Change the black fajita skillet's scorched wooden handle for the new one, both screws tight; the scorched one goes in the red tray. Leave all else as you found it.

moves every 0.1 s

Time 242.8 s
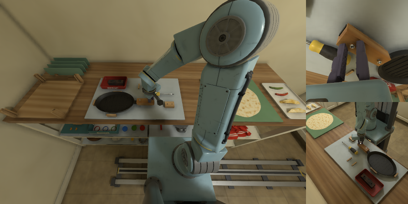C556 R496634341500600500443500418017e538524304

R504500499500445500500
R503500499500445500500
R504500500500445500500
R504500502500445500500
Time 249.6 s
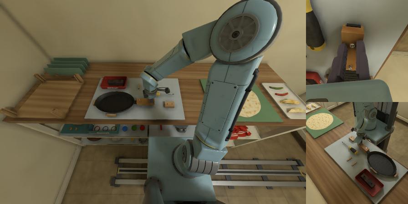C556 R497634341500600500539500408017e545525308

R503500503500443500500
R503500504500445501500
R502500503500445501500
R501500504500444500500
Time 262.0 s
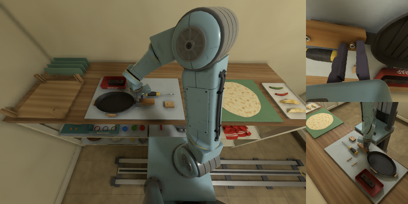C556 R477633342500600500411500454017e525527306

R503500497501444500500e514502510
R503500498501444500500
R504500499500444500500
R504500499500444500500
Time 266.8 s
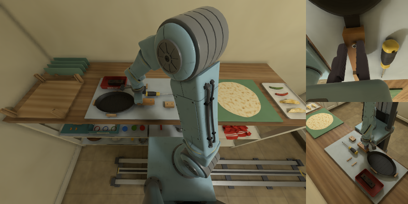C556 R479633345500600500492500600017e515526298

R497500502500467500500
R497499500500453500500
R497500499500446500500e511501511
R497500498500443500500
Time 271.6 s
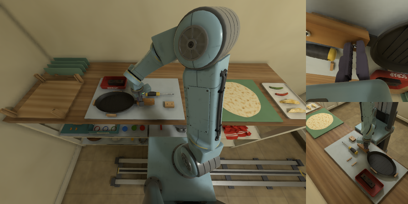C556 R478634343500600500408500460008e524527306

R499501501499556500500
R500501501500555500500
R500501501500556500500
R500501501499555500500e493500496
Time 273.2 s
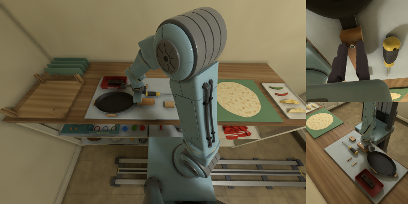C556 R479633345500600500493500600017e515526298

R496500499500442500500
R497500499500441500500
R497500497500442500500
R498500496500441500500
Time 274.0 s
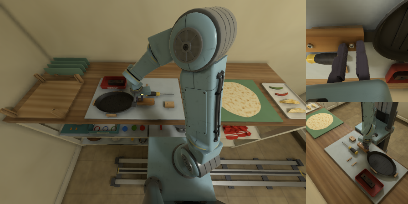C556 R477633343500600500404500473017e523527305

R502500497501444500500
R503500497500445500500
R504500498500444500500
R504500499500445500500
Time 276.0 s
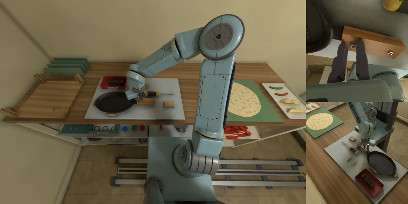C556 R481634345500600500590500544017e546537327

R499501498500503500500
R499500498500517500500
R500500499500534500500
R500500498500545500500
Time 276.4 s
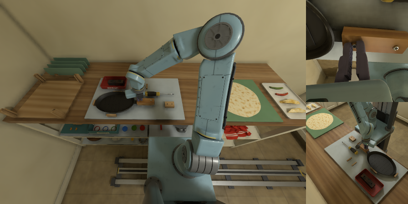C556 R480634344500600500598500519008e544536325

R500500498500551500500
R500500498499554500500
R500500498499555500500
R499500498500555500500
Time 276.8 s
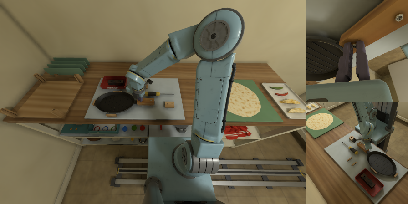C556 R480634343499600500582500443008e539532318

R499500498500556499500
R498500499500556499500e488495489
R498500499500556499500
R498500499500555500500
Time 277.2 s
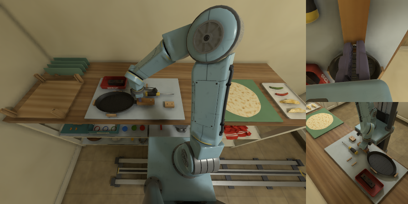C556 R479634343500600500511500401008e533529313

R498500500500555500500
R498501500499556500500
R498501500499556500500
R499501501499556500500
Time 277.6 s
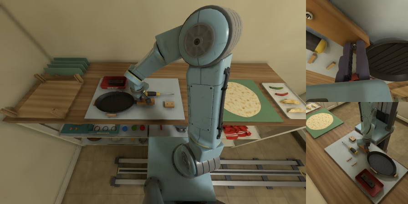C556 R479634343499600500432500427008e527527308

R499501501499555500500
R499501501499556500500
R500501501499556499500
R500501501499556499500
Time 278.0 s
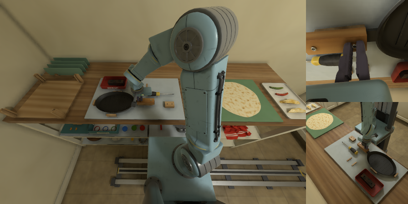C556 R478634344500600500400500502008e522526304

R501501501499556500500
R501501501500556500500
R501501501500556500500
R502501500499557500500
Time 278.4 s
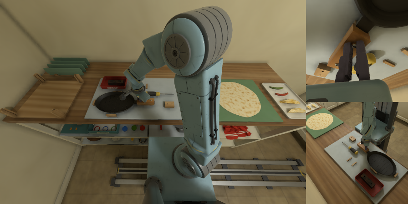C556 R479634344500600501436500577008e517526300

R502501500499558500500
R502501500500557500500
R502501499500551500500
R502501499500541500510e496500497
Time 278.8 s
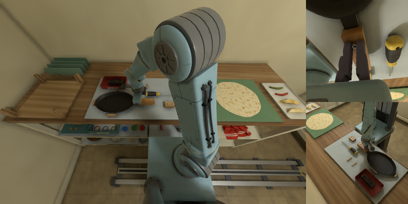C556 R480634345500600500515500599008e513526296

R501501500500523500509
R501500501500505500500
R500499502500484500500
R499499503500466501500
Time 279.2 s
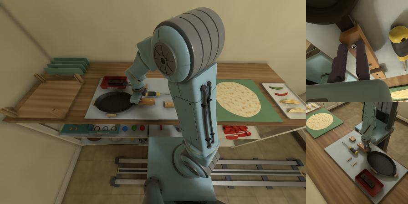C556 R480634345500600500525500597017e514526297

R497499502500453500500
R496499500500445500500
R496500499500442500500
R497500498500442500500
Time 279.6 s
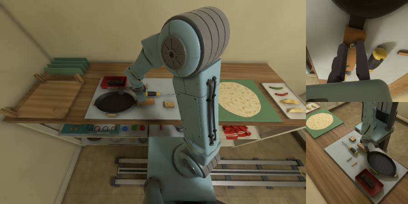C556 R478634345500600500449500586017e517526301

R497500497500441500500
R498500497500441500500
R499500496500442500500
R499500495500441500500
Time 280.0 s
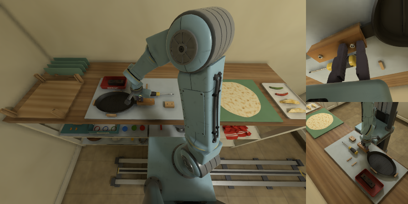C556 R478633344500600500401500514017e522527304

R500500496501443500500
R501500497501444500500
R502500497500445500500
R503500497500444500500
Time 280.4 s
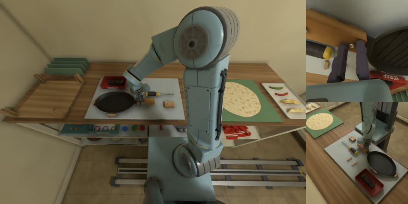C556 R478634342500600500425500434017e526527307

R504500498500444500500
R504500498501444500500
R504500499501444500500e516504512
R504500500500445500500e516505513
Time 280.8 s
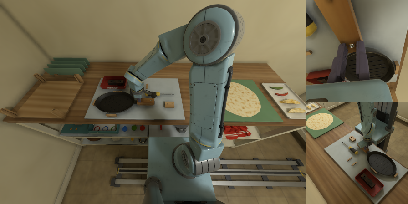C556 R479633341500600501500501400017e532528311

R505500502500444500500e515505513
R503500502500445500500
R503500502500445500500
R503500503500446500500
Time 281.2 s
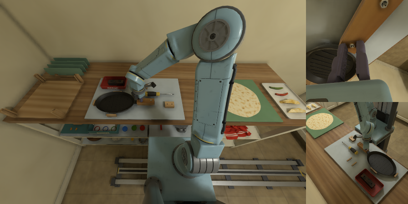C556 R481634342500600500575500434017e538531317

R502500503500447500500
R501500504500447500500
R500501504500448500500
R499501503500454500500
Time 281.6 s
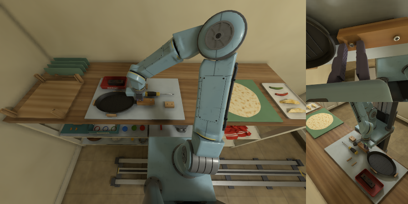C556 R482634344500600500600500509017e544535323

R498501503500462500500
R499501502500478500500
hold
hold
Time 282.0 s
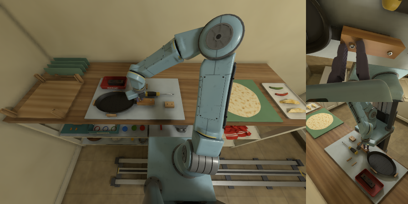C556 R481634344500600500590500543017e546537326

R499500499500500500483
R498500499
R498499499500503500500
R500499500500517500500
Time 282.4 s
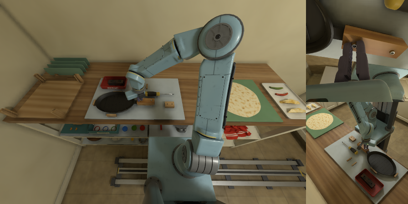C556 R480634344500600500591500542008e545537326

R500500499500532500500
R500500499500544500500
R500500498500552500500e491492488
R500500498500553500500
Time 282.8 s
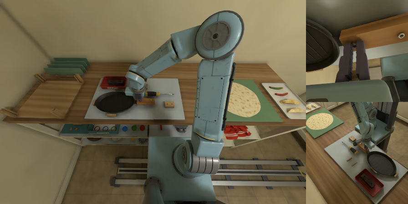C556 R480634344500600500598500481007e542534322

R499500498500554500500
R499500498500555500500
R499500498500556500500
R498500499500556500500
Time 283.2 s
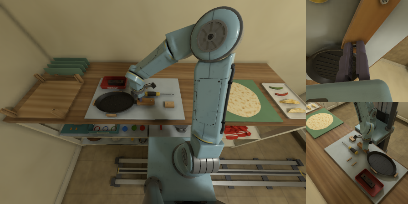C556 R480634343500600500552500415007e536530316

R498500499499557500500
R498501499499556500500
R498501500500556499500
R498501500499556499500
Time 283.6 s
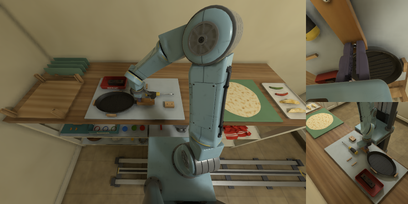C556 R479634343499600500479500402007e530528310

R498501500499557500500
R498501501500557500500
R498501501499556500500
R499501501499556500500
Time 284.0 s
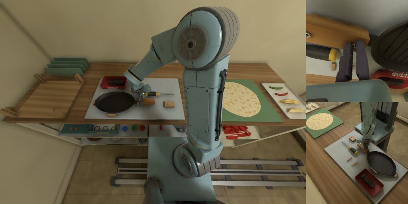C556 R479634343500600500407500463007e524527306

R499501501499556500500
R499501501499557500500
R500501501499556500500
R500501501500557500500
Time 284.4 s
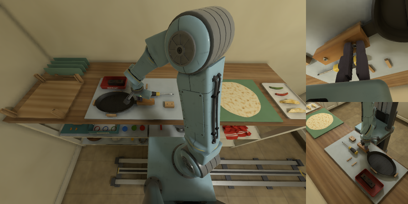C556 R479634344500600500411500546007e519526302

R500501501500556500500e492500495
R501501500499557500500
R501501500499556500500
R501502500500550500500
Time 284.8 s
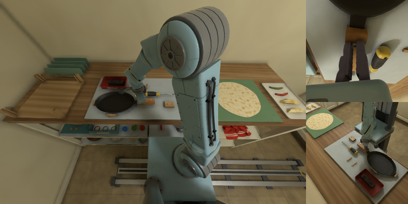C556 R479634345500600500476500597007e516526299

R501502499500543500500
R501502499500527501500
R501502499500511500500
hold
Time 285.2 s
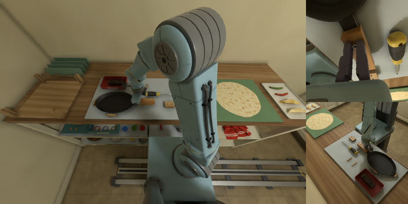C556 R479634345499600501518499598007e513526297

hold
R500502499499499500510
hold
hold
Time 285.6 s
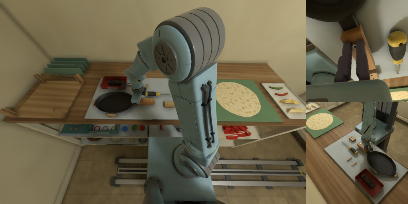C556 R479634345500600500519500598009e513526297

hold
R501497501500499500519
R502487505500498500500
R506483515500496500500
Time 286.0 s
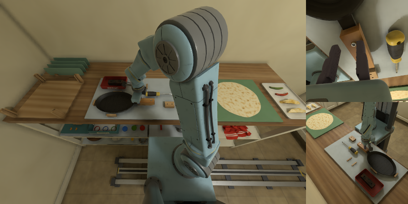C556 R480631346500600500518500598036e515525296

R511492532500494500500
R515503544500492500500
R514507543500492500500
R512506535500494500500
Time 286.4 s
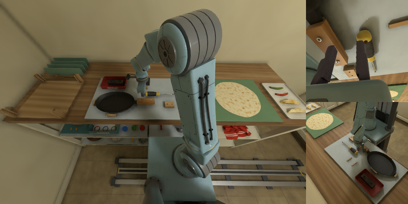C556 R485631361500600500508500600036e516529305

R510505528500495500500
R507503519500496500500
R503501509
hold
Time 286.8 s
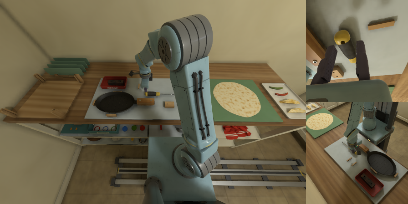C556 R489632370500600499502501600036e516532311

hold
R510504496501499500509
R519508493501498500500
R519513493500498500500
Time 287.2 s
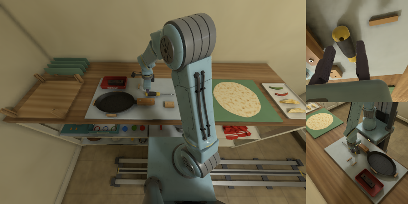C556 R493634369500600500501500600044e518531311

R512517496
R506518498
R502515498
R500512498
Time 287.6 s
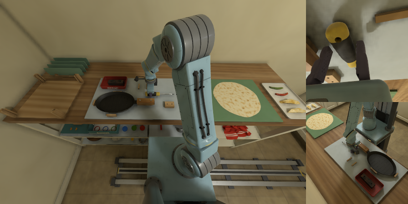C556 R496641367500600500500500600045e518533314

R500509499
R500506498
R500504497
hold
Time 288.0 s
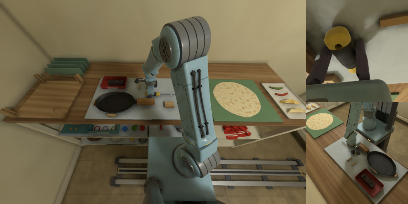C556 R496644367500600500500500600045e517534315

hold
R500500500500500500460
R500500500500500500460
R500500500500500500460
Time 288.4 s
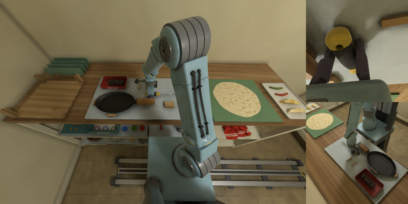C556 R496644366500600500500500600033e517534315

R500500500500500500462
hold
hold
hold
hold
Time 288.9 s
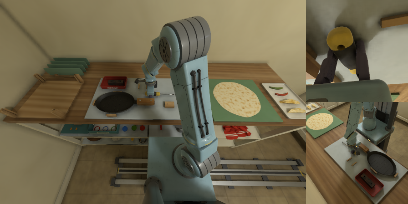C556 R496644366500600500500500600032e517534315

R500484498499498501500
R499466495497496504500
R497451489494494508500
R493444485491491511500
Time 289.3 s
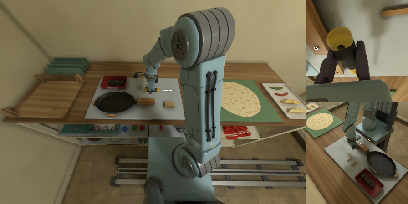C556 R495628363491599494492506600032e523528309

R488451478489488515500
R484461473486486518500
R485469473485485519500
R487471475484484520500
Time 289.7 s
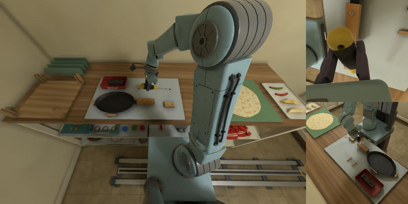C556 R489611352470591471468520593032e532524303

R490473477484484520500
R492474480485484520500
R495474482485484520500
R497475484484485520500
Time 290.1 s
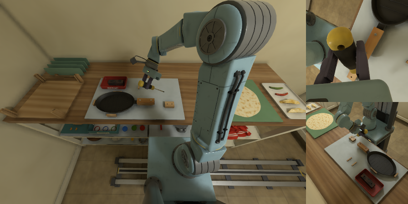C556 R486600343456570444441525577032e537525306

R499477488484485520500
R501479491485484520500
R503481493485484520500e516516529
R504483496484484519500
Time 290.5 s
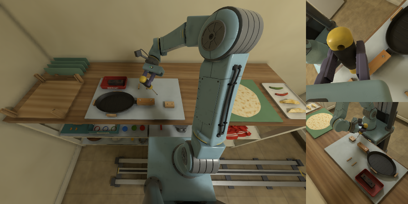C556 R486591339456541420419519555032e542530316

R506486499484485519500
R507490502485485520500
R511497506486486518500
R514504509488488515500
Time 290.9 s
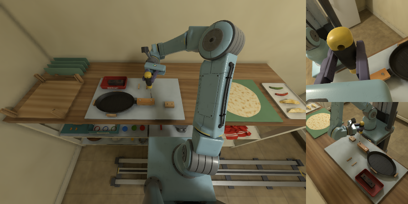C556 R490588341467511406406504533032e551541331

R510505506493493509500
R503503502
hold
R500500500500500500500
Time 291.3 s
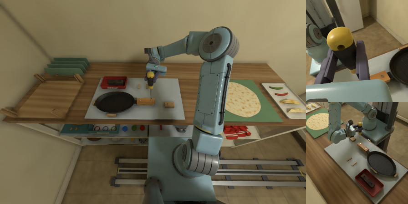C556 R492589342471506405404500529032e554548337

hold
hold
R500502500498498500500
R500504500497497500500
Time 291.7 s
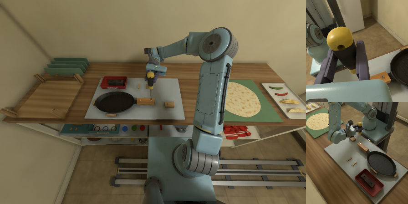C556 R492589342472505404404500528032e555548338

R500506501
R500505500
R500504500
R500504501500502500500
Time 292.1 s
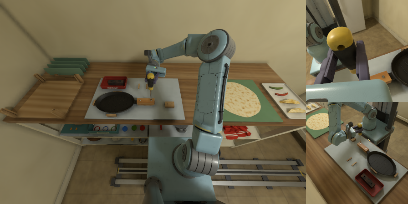C556 R492592342473503404404500527032e554550340

R500504501500507500500
R500503501500512500500
R499501502500516500500
R499501503500517500500
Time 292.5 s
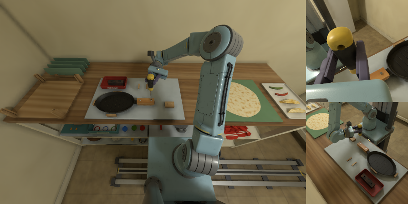C556 R492593343455503411411500545032e554546335

R500501503500518500500
R500501504500519499500
R500501504500519499500
R500501504500519499500
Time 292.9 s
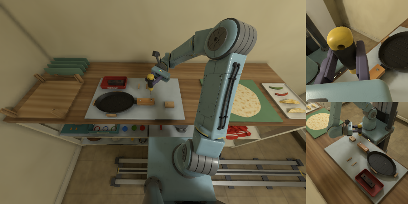C556 R492593344433503426426500567032e554539328

R501501503500520499500
R501501503500520499500
R501502503500519499500
R502502504500519499500
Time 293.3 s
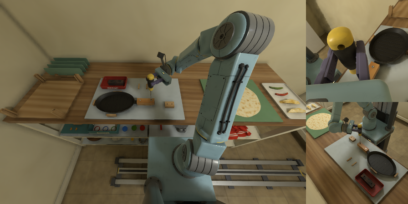C556 R492593346415503447447500585032e553533320

R502502503500520499500
R502502503500520499500
R502502503500520499500
R502502503500519499500
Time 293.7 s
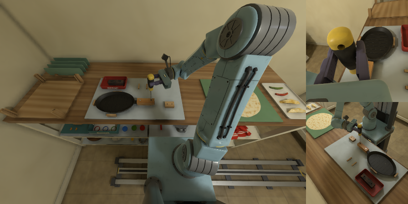C556 R493593347404503472472500596032e552528312

R502502503500520499500
R502501503500520500500
R503501502500520500500
R503502502500519500500
